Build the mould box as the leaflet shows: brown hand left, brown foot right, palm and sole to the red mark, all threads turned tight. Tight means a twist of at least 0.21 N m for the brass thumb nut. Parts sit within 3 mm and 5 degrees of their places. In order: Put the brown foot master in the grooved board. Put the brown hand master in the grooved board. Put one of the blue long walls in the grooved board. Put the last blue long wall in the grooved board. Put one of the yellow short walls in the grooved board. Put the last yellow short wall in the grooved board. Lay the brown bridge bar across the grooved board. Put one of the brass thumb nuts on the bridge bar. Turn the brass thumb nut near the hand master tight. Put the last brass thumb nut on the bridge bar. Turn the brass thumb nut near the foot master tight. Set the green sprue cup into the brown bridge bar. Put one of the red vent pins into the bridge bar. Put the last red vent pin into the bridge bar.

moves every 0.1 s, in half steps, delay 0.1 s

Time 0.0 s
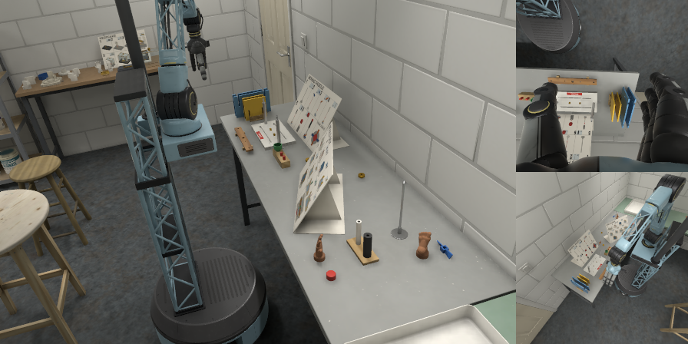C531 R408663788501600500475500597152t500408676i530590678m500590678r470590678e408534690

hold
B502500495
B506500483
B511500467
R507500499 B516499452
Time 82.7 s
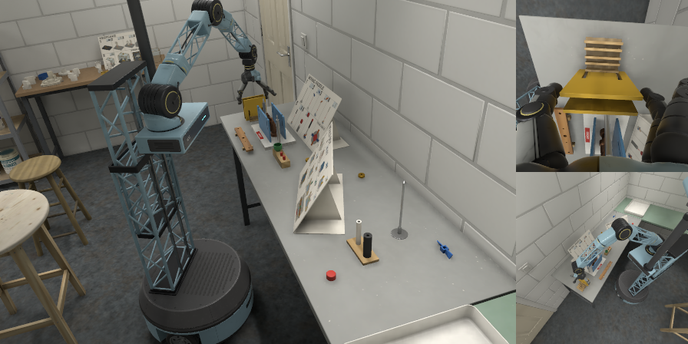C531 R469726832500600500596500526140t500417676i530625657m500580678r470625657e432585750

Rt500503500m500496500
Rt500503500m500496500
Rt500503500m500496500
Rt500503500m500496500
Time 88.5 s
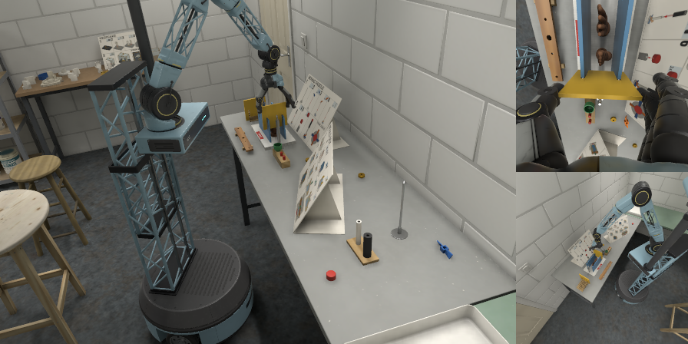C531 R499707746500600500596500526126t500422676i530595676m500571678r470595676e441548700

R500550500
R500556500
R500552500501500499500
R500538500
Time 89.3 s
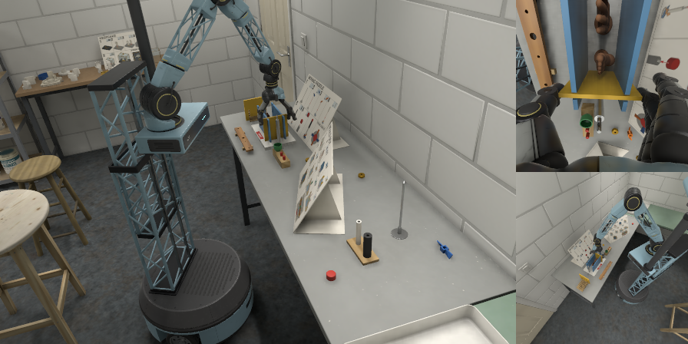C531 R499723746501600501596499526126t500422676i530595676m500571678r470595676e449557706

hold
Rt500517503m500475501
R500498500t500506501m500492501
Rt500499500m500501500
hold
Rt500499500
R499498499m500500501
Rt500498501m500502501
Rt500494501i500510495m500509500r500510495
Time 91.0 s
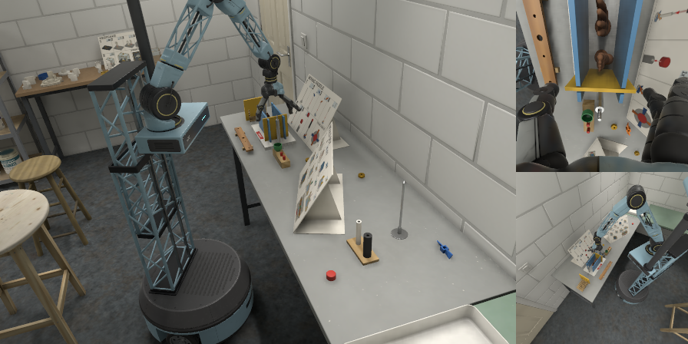C531 R498716747501600501596499526152t500411676i530621660m500587678r470624658e446553704

R475456569i500503497
R465458596
R459468613499500501500r500503497
R458478620
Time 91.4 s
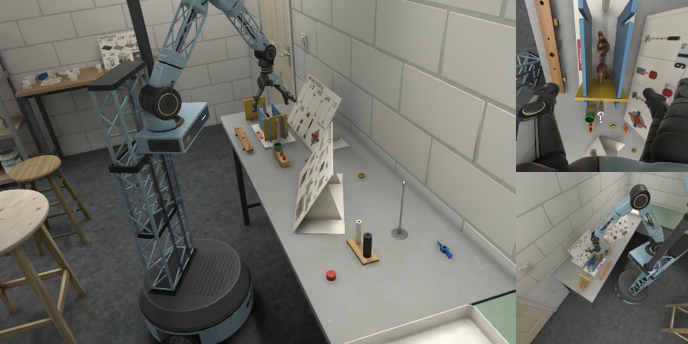C531 R493707761501600501597499526152t500411676i530624657m500587678r470622659e439550707

R456486621
R456492621
R455498623
R455506623
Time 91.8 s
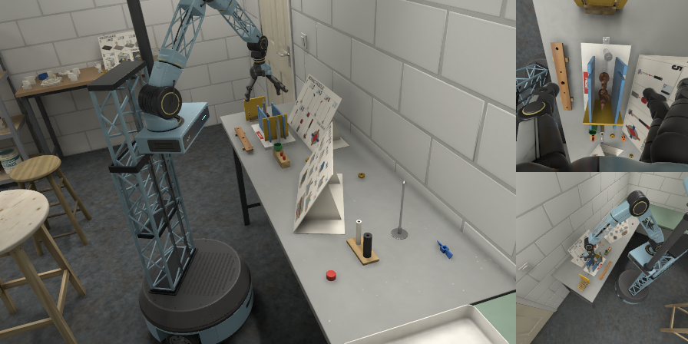C531 R484703787500600500597500526152t500411676i530625657m500587678r470622659e433555720

R456512621
R459522613
R464532600
R474536570
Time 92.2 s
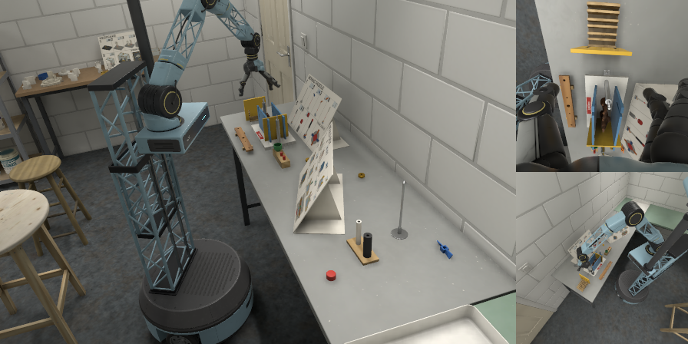C531 R475706813500600500597500526152t500411676i530625657m500587678r470622659e430565735

R484536541
R494532517
R499526504
R499516499
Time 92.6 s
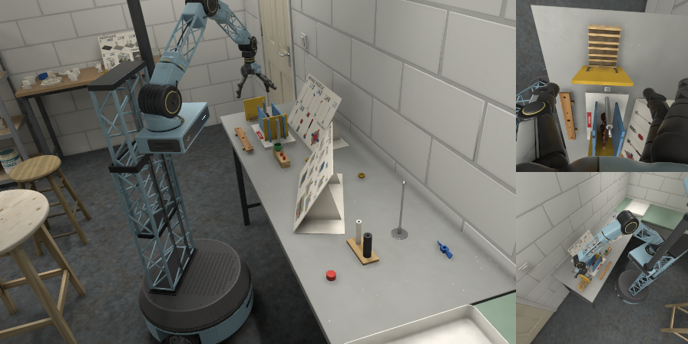C531 R471714825501600500597500526152t500411676i530625657m500587678r470622659e429574743

hold
hold
hold
hold
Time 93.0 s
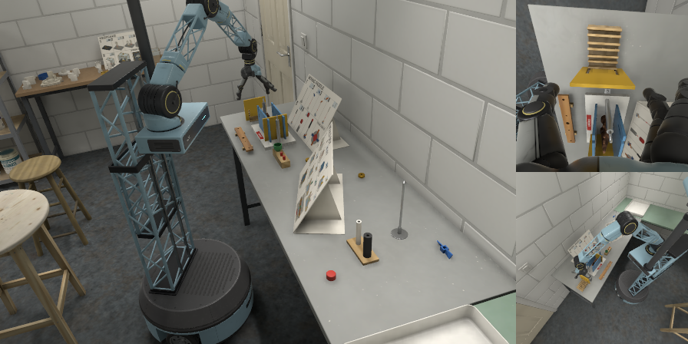C531 R471716825501600500597499526152t500411676i530625657m500587678r470622659e430575744

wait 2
R503514500499500501500
R504530499
R503538497
R500536497t500502500m500498500r500502498
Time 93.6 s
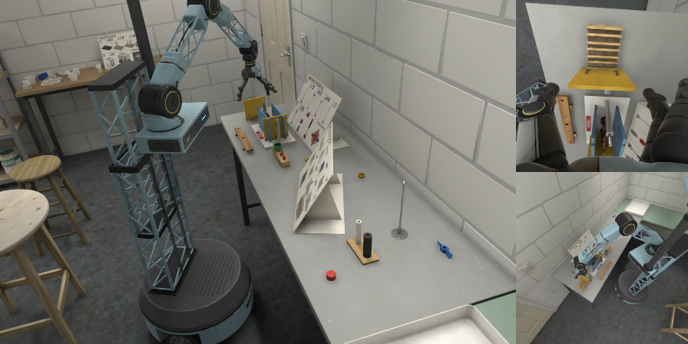C531 R471719825500600500596500526152t500411676i530625657m500587678r470622659e431577745

R499528499t500506500m500495500
R500520500m500495500
R500512500t500504500m500495500r500503497
Rt500503500m500495500
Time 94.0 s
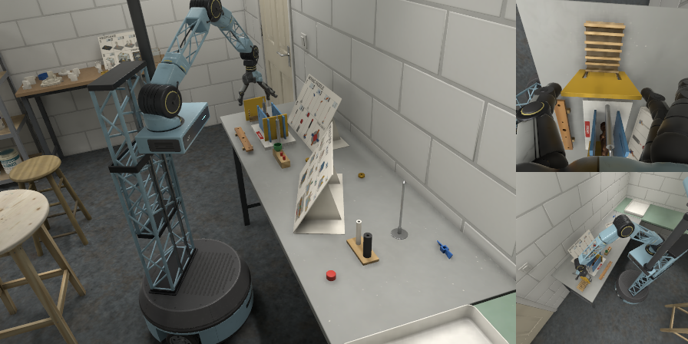C531 R471726824500600499596500526143t500416676i530625657m500582678r470621660e432580747

Rt500503500m500495500
Rt500503500m500495500
Rt500503500m500495500
Rt500503500m500495500
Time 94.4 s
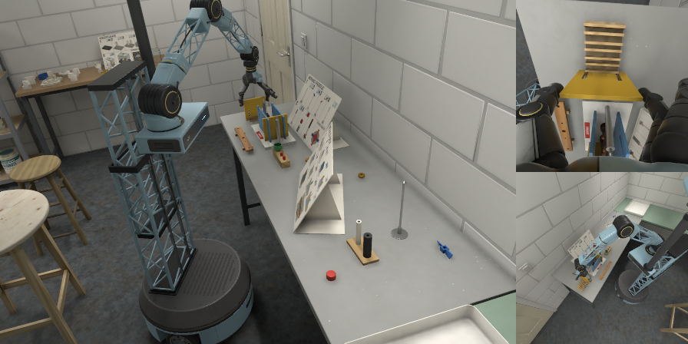C531 R471726825500600500596500526133t500419676i530625657m500576678r470621660e432581747

Rt500503500m500500499
Rt500506502i500497502m500489502r500502498
Rt500514503i500493506m500476503r500499501
Rt500520503i500493506m500464501r500495504
